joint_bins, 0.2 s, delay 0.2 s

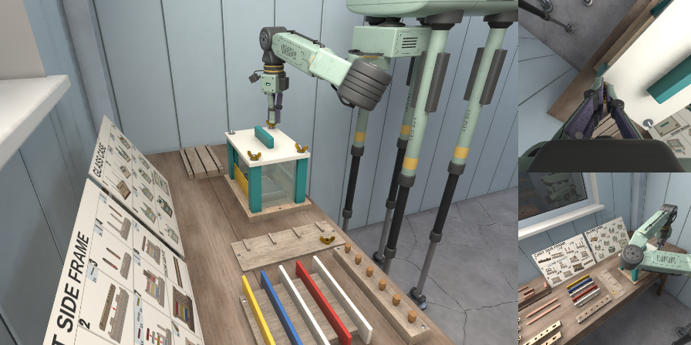R joints -56 99 66 135 -114 -100 145, 525 -69 940, 0 0 -100, 74 67 0, 3. Torso joints 621. Base. Camera 921 868 1252, -31 -84 -45, -94 35 -1

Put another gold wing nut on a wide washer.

128 128 128 128 128 128 128 72 128 128 128 128
